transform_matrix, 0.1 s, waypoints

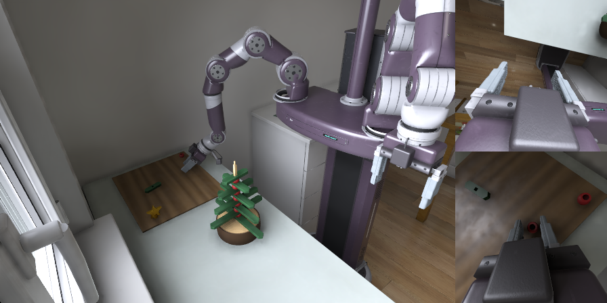R 411 -465 809, 56 -44 -70, -62 -79 0, 37. L 282 346 1117, 0 0 -100, 0 -100 0, 94. Base. Camera 842 544 1529, -47 -71 -52, -81 58 -6
right matrix: 0.554 -0.618 0.557 0.411 -0.436 -0.786 -0.439 -0.465 0.709 0.001 -0.705 0.809; gripper: 0.037
left matrix: 1.000 0.000 0.001 0.282 0.000 -1.000 0.003 0.346 0.001 -0.003 -1.000 1.117; gripper: 0.094
base: 0.000 0.000 0.000

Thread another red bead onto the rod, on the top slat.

right matrix: 0.555 -0.626 0.548 0.411 -0.447 -0.780 -0.439 -0.465 0.702 -0.001 -0.712 0.810; gripper: 0.014
left matrix: 1.000 -0.010 -0.003 0.282 -0.010 -1.000 0.002 0.347 -0.003 -0.002 -1.000 1.116
